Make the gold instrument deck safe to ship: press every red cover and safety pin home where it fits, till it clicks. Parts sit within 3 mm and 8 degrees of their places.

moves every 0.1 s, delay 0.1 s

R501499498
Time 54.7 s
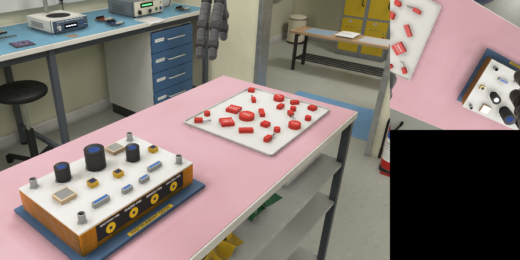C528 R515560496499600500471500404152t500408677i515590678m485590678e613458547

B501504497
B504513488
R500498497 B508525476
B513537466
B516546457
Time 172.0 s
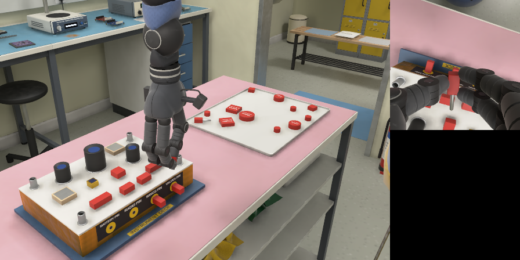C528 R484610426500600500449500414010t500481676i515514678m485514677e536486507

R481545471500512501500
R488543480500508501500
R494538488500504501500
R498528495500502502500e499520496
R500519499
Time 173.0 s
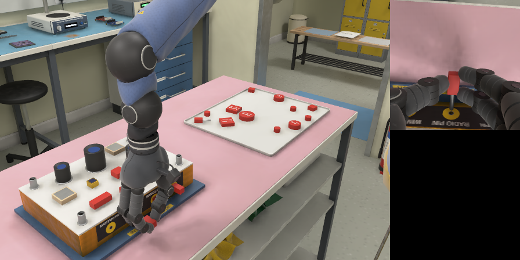C528 R476636415499600500435499424010t500481676i515514678m485513677e528505497

R499499501
R497499503499499501500
R496499502
R495499502
R495499503
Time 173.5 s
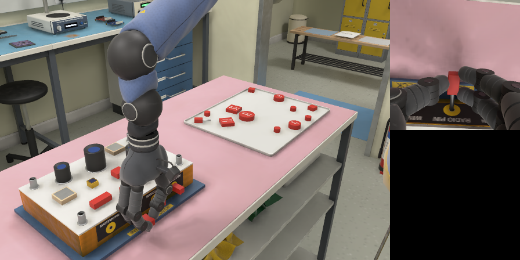C528 R475636416497600499436497423010t500481676i515514678m485513677e530505499

R494499504
R494499504
R495499504
R494499504
R496499502
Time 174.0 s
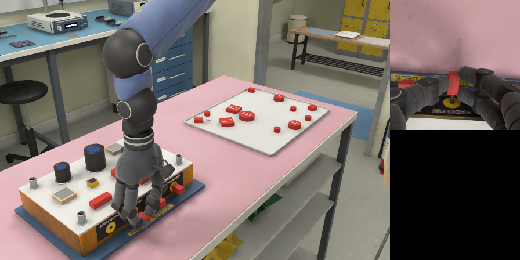C528 R472636418498600499436497423010t500481676i515514678m485514677e530505499

hold
hold
Rt500512496i500490496m500491497
Rt500501500i500499500m500499500
Rt500499500i500501500m500501500
Rt500498500i500503500m500503500
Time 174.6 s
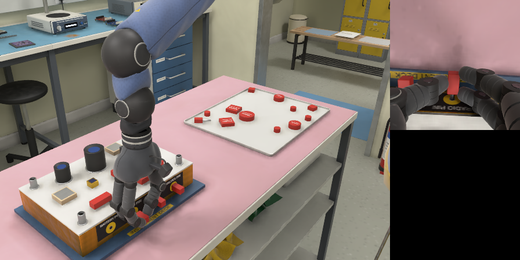C528 R471636419497600499436497423013t500480677i515515678m485515678e530505499

Rt500497499i500504499m500504499
Rt500494500i500508500m500508500
Rm500509500
Rt500498500m500509501
Rm500507501
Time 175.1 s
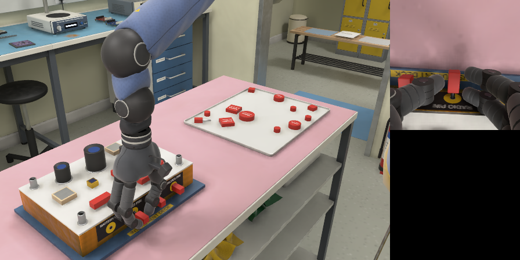C528 R471636419497600499436497423026t500474677i515523678m485523677e530505500

hold
R502499497
R507499493m500501500
R511499490500499500500m500498500
R514499488500497500500m500497500
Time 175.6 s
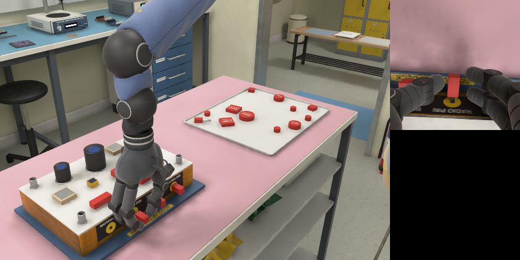C528 R474636417497600499437497423029t500474676i515524678m485528678e530506499

R514499488500495500500m500496500e499499499
R515500489500494500500e498497498
R513501494500493500500e501500501
R512502502500492500500e504501504
R510502508500494500500
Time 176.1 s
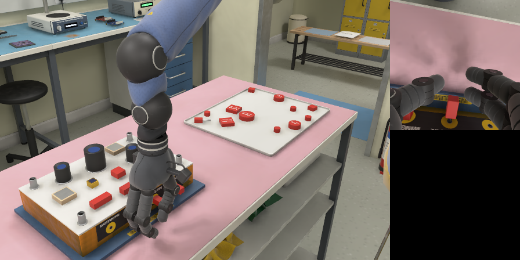C528 R481637414497600499446497416027t500474676i515524678m485524678e530505500

R509500510500496500500
R505499509
R500499507
R497499505
R495499504
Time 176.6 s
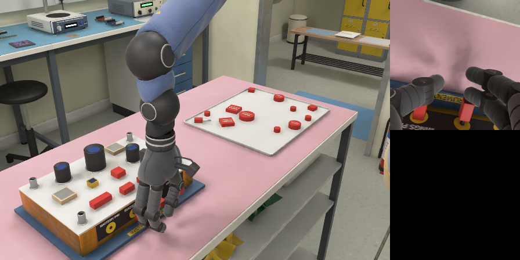C528 R483637419497600498449497414027t500474676i515524678m485524678e533504504

R495499503
R494499504
R492499506
R491499507m500499499
R490499507m500498499
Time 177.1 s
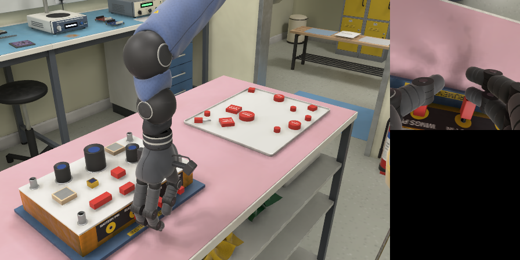C528 R481637421498600498450497413028t500474676i515524678m485525678e534504504

hold
R499499499
R504498496
R506498494
hold
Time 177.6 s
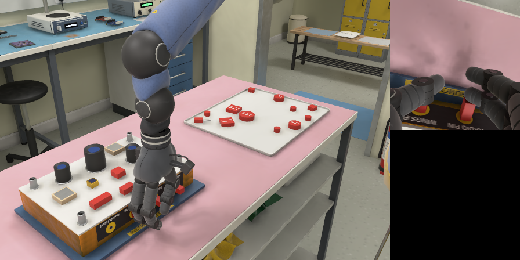C528 R481637420497600498449497414027t500474676i515524678m485524678e534504504

R502499497
hold
hold
R501492499t500494500i500506500m500506500
R503484502500499500500e503488505
R510480512500497500500e511483514
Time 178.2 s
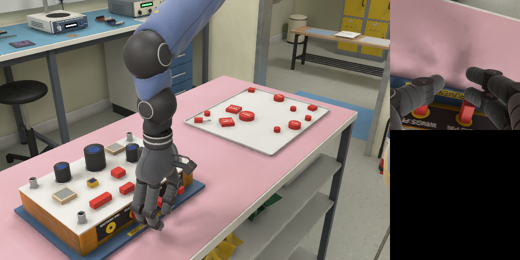C528 R482635420497600498449497414032t500472677i515526678m485526678e534502505

R520480524500494499500e521480524
R529482535500492499500i500501500
R535485543500491500500
R539489547500490500500e547486539
R539490549500490499500e549483538
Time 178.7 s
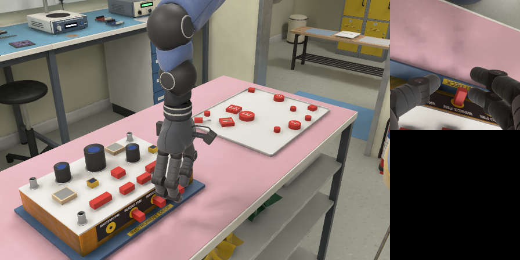C528 R496626438497600498461497408039t500468676i515530678m485530678e553492522

R539492548501490499500e549486534
R540493548501489499500e554488533
R540494548500489499500e556488530
R540495549500490499500e561489529
R540495550501490499500e562490526
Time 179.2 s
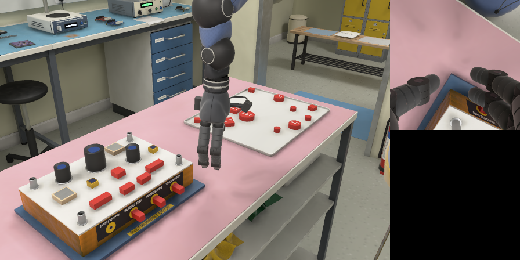C528 R517623465498600498480498402039t500468676i515530678m485530678e582484540

R540495549501489499500e562491522
R539496548500489499500e564492519
R540498548500490499500e566496516
R539497549501490500500e565495512
R541499549501489500500e563496508
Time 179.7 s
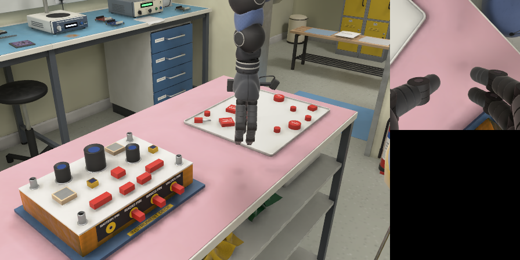C528 R539621492499600498500498400039t500468676i515530678m485530678e617480549

R540498549501489499500e564496506
R540498548501490499500e563499503
R540499548501490500500e560500499
R540499549501489500500e560499497
R539501547501490499500e556508495
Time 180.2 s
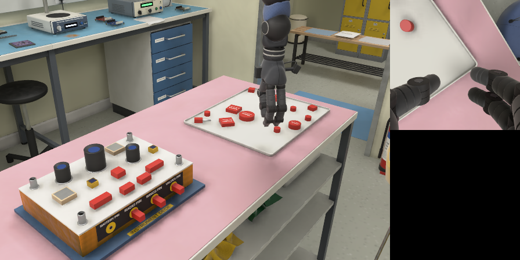C528 R561621519499600498520498402039t500468676i515530678m485530678e651479550

R537501547501490500500e559522492
R538503546501490500500
R540501548501490500500e554524488
R539502550501489499500e545518489
R541504549501490499500e535509490
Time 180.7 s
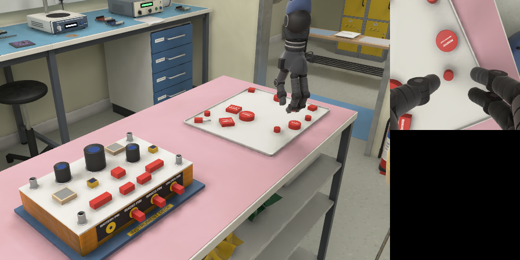C528 R579622543499600498537499407039t500468676i515530678m485530678e676487546

R539504549502490500500e530503490
R539506547502490500500e525503491
R539508547501489500500e519504493
R537510546501490500500e514504494
R531513538501492500500
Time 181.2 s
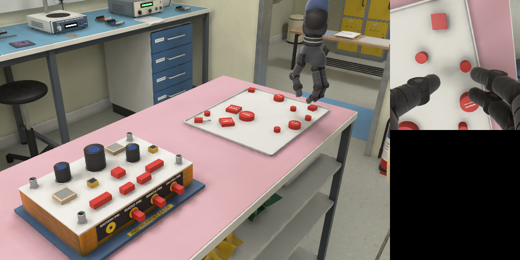C528 R603627573500600499556499417039t500468676i515530678m485530678e694490539

R524514529502494500500
R515514518502496500500e500509499
R506513507
R502508500
hold
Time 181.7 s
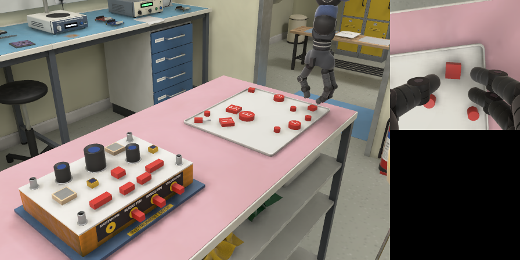C528 R613635585500600500563500422039t500468676i515530678m485530678e694493539

hold
hold
hold
hold
R499498499
hold
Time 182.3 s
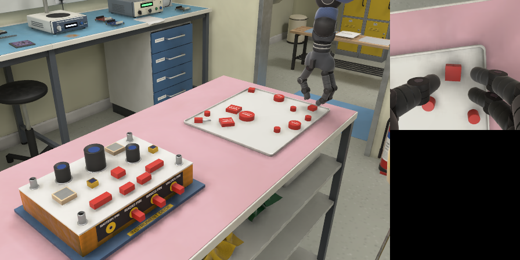C528 R613636585500600500563500422039t500468676i515530678m485530678e695493539

hold
R500498498
hold
R500501499
R501507500500499500500
R501512501
R501515500
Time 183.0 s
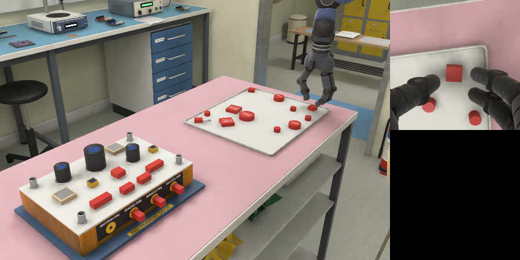C528 R613637585500600500563500422039t500468676i515530678m485530678e694494539

R501513499500500500500
R501507499
hold
R500499498
hold
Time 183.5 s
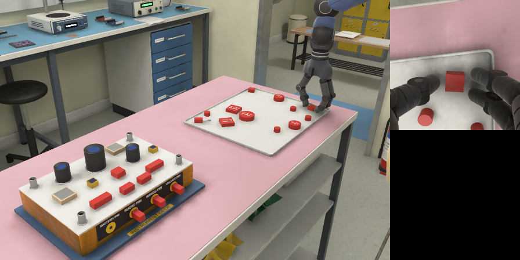C528 R613643585500600500563500423039t500468676i515530678m485530678e691495540

hold
hold
R500499499t500505500i500494500m500496500
R500500499
Ri500494500m500496500
Rt500505500i500494500m500496501
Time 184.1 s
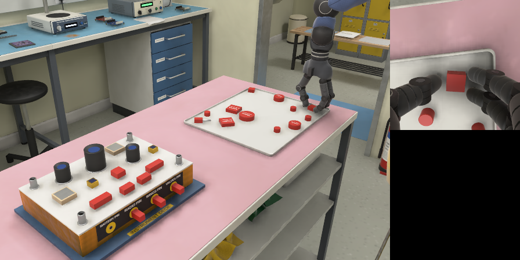C528 R612643586500600500563500423032t500471677i515525678m485526678e691495540

Rt500505500i500494500m500496501
Rt500506500i500494500m500495500
R502500497t500506500i500494500m500494500
Rt500507500i500494500m500494500
Rt500502499i500494500m500494500
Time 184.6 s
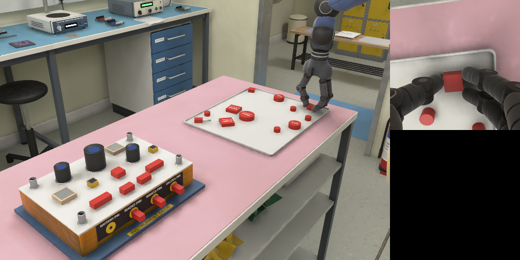C528 R612643586499600501563501423023t500473678i515517679m485520679e691495540

Rt500508497i500496498m500496498
Rt500517493i500490495m500490495
Rt500526489i500484492m500485493
R501499498t500527489i500483492m500483493
R500492497t500524490i500481492m500486495
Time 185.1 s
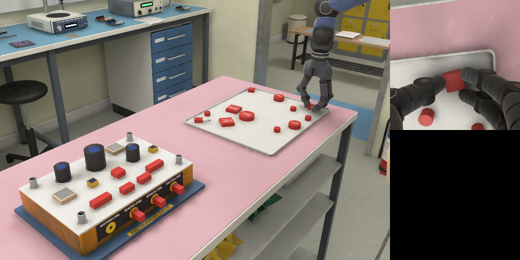C528 R613643586500600500563500423013t500478675i515518678m485511675e691495540

R498484496i500478491m500493498
R489477490t500515494i500478491m500500501
R478475482t500514495i500479491
R466475473e486494506
R458477466t500514495m500498499e480494508
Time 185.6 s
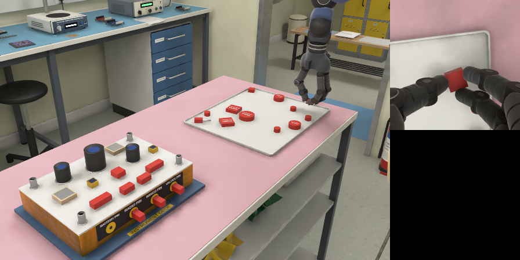C528 R604633578499600500563501423013t500480675i515519679m485511676e691493541

R454479463e474496510
R452482461e471498510
R452483461m500499499e467496511
R452485460499500501500e464497511
R452486460i500479491e461497511
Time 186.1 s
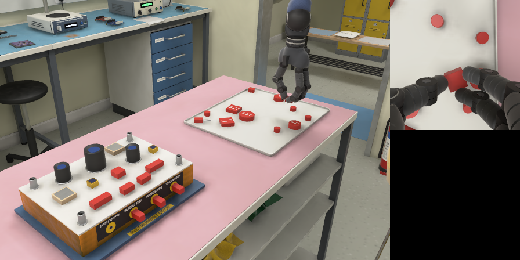C528 R578624558499600500563501423013t500479676i515519678m485511675e675491546

R452486461t500516494i500478491
R450487460t500517493i500477490m500497499
R451488459t500518492i500476489
R452489460e452498506
R451490460500500501500e450496505
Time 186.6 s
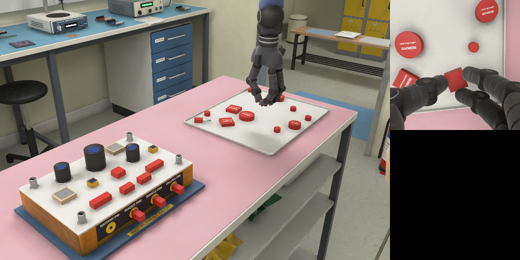C528 R552618538499600500563500423013t500480675i515519678m485511675e650489550

R450490460e447496502
R451490460
R451491460
R452493461
R451493460e444500493
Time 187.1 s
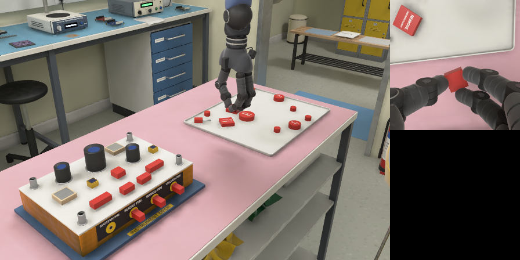C528 R525614517498600500563501422013t500480675i515519678m485511675e620488550

R451493459500500501500e445499491
R450494458e444502487
R450496459e444504485
R451497460t500517493i500474489m500498500e445505483
R452498460500499501500e447505481
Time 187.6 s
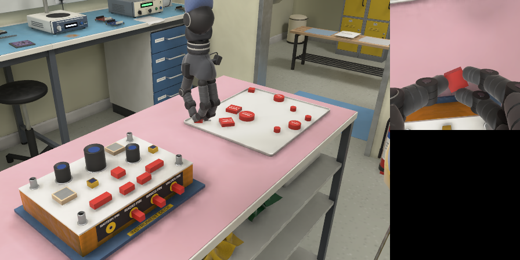C528 R498612496498600500563501422013t500480675i515519678m485511675e588488542

R453501461e448506478
R455503463500500501500
R462508468t500519492i500473487m500496499
R471512475
R484513486i500472487
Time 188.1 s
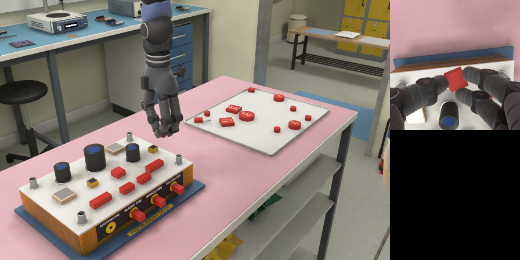C528 R476616478498600500563501423012t500480675i515519678m485511676e564493530

R494512493
R500507498
hold
R500499498
hold
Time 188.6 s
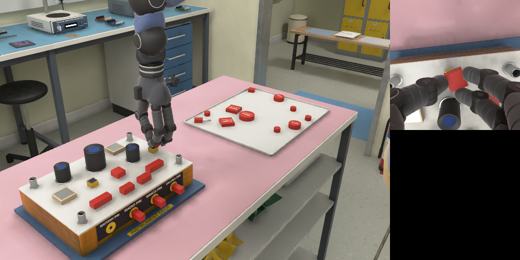C528 R474620477497600500564502423012t500480675i515519678m485511676e562496529

hold
hold
hold
R501499499
hold
hold
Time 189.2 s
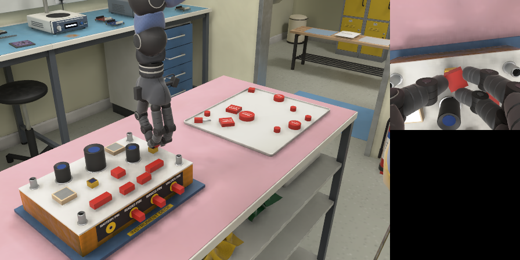C528 R474620477497600500564502423012t500480675i515519678m485511676e562496529

Ri500471486m500498499
hold
R498500500500504499500
R493503502498511497500
R492503503497516496500e491507494
R496502501497518496500e492496495
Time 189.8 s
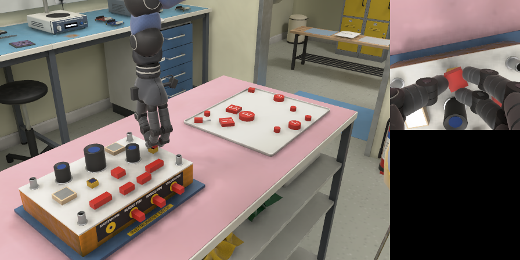C528 R472621478501600497552497415012t500480675i515519678m485511676e560497527

R499500500498515497500e493490496
R501501499
R501503498
R501505499
R500506499
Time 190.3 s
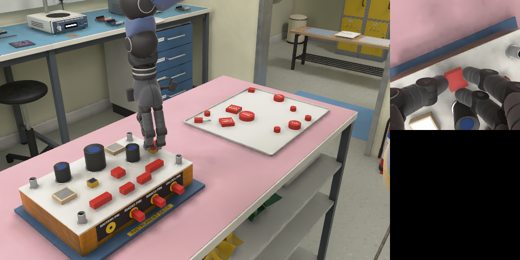C528 R472623478503600495540494409012t500480675i515519678m485511676e558495526

R500506498
R500505498
R500504498
R500505499i500471485m500499500
hold
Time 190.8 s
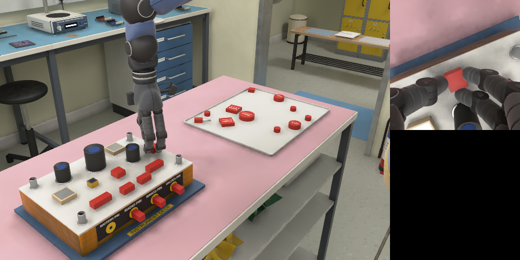C528 R472625478503600495540494409012t500480675i515519678m485511676e558497526

R500501499
R500497499
R500495499
hold
hold
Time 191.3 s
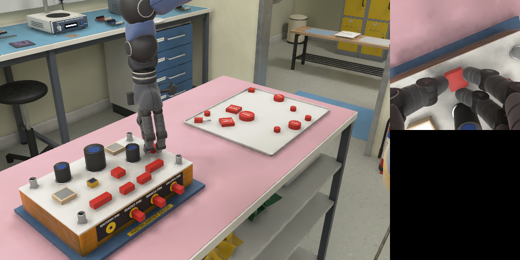C528 R472625478503600495540494409013t500480675i515519678m485511676e558497526

Rt500509497i500484494m500499500
Rt500501500i500499500m500499500
R500498499t500499500i500501500m500502500
Rt500498500i500502500m500503500
Rt500497499i500503499m500504499
R501496498t500491500i500507499m500514500
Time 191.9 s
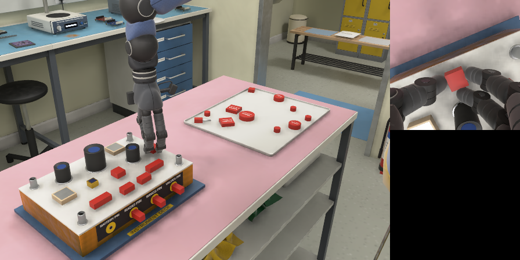C528 R471625478503600495540494409018t500477676i515522679m485514677e558497526

R501490498t500483500i500517499m500525501
R502483501t500476501i500522500m500527502
R509478511500501500500t500483501i500518500m500521501
R518476522500502500500
R528481535501504500500i500504500e533486521
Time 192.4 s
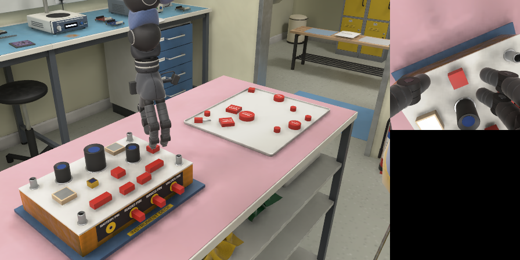C528 R475616483502600495539495408069t500453677i515545678m485544678e565492530

R535488545501504500500t500499500e541488523
R538494550501504500500e546492524
R538499550501505500500m500501500e546497521
R538503550501505500500e547503519
R537502550501504500500e546502517
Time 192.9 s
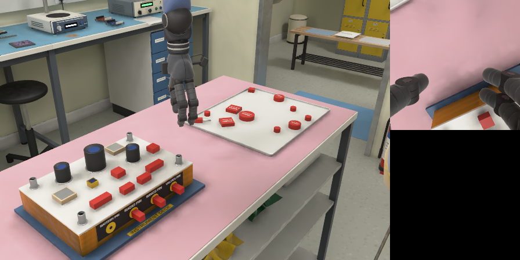C528 R493614507501600497532496405071t500452677i515546678m485546678e584488540

R539507550501504500500e545502515
R539510549502505500500e543504513
R538511550502505500500e540504510
R537514548502504500500
R536517548502504500500
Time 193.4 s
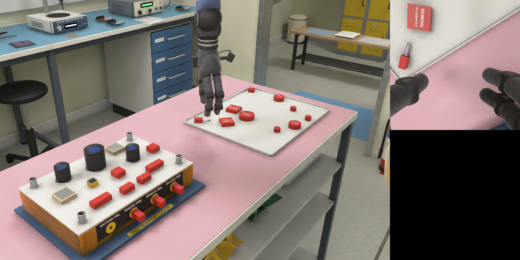C528 R516620537500600499523498403071t500452677i515546678m485546678e613489549

R534522544501504500500
R527524534501503501500e521512503
R519524524502503501500
R511520512
R504515503
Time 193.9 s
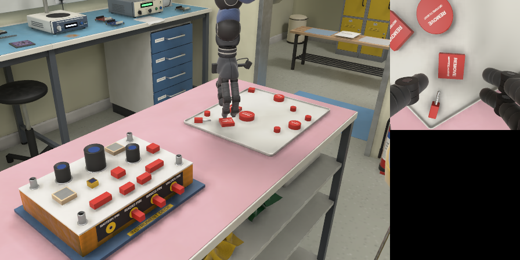C528 R529633554500600500518500402071t500452677i515546678m485546678e623494550

R501507500
R500501499
R501498498500500500500
hold
R500500499t500504500i500496500m500496500
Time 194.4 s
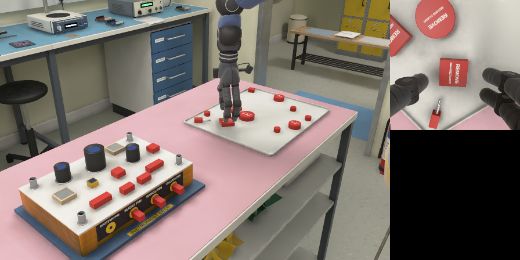C528 R529635555500600500518500402071t500452677i515546678m485546678e623496550

R500505500t500505500i500495500m500495500
R501511500t500505500
R502514500t500505500i500495500m500495500
R501514500t500505500i500495500m500495500
R501510499t500505500i500495500m500495500
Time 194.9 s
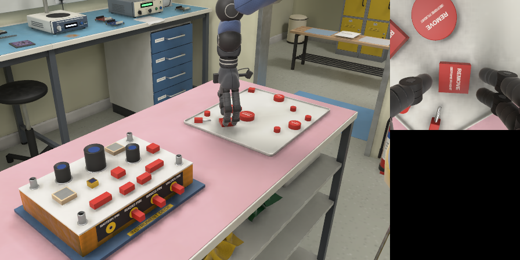C528 R529642556500600500518500402058t500459677i515540678m485540678e622499550

R501506498t500505500i500495500m500495500
Rt500505500i500495500m500495500
Rt500505500i500495500m500495500
Rt500506500i500495500m500495500
Ri500495500m500495500
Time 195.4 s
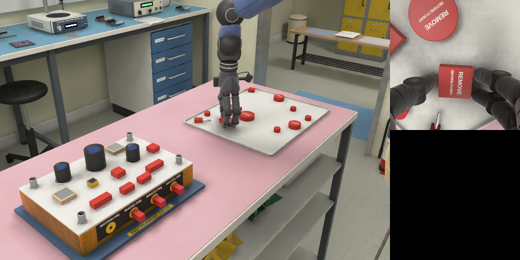C528 R529643556500600501518501402047t500463677i515533678m485533678e622500550

Rt500506499i500495500m500495500
Rt500507499i500495500m500495500
Rt500503499i500499500m500499500
Rt500507498i500497499m500497499
Rt500512497i500494498m500493498
Rt500515496i500491497m500491497
hold
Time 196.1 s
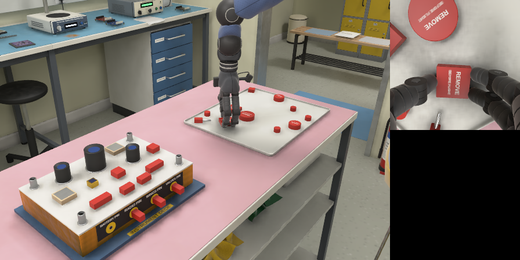C528 R529643556500600500518500402041t500466676i515529678m485529677e622500550

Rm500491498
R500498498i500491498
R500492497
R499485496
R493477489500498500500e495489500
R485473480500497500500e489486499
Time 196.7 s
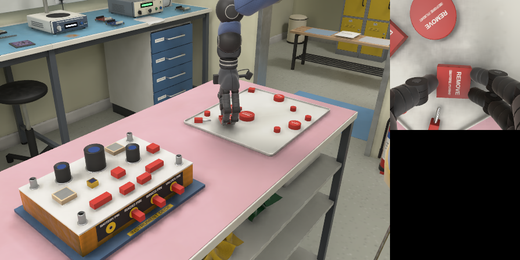C528 R528638554500600500519500402041t500466676i515529678m485529678e622497550

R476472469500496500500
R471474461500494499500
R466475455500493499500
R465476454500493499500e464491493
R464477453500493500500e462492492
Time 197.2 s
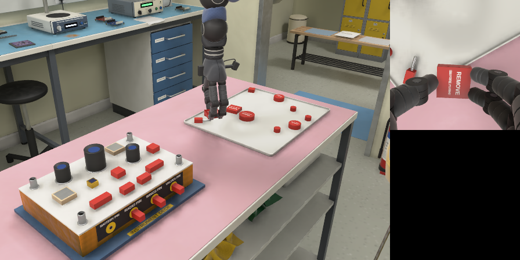C528 R512625534500600501529501404041t500466676i515529678m485529678e608491548

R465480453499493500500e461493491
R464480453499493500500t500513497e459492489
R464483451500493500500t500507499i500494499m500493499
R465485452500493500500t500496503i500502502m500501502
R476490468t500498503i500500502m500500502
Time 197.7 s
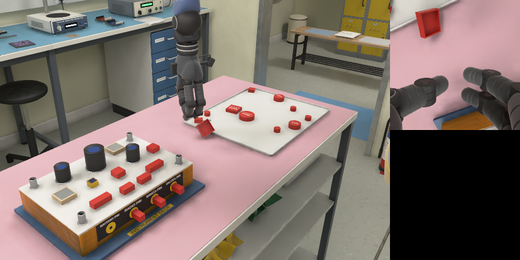C528 R493616508500600500542500409016t500480674i515519676m485519676e586487541

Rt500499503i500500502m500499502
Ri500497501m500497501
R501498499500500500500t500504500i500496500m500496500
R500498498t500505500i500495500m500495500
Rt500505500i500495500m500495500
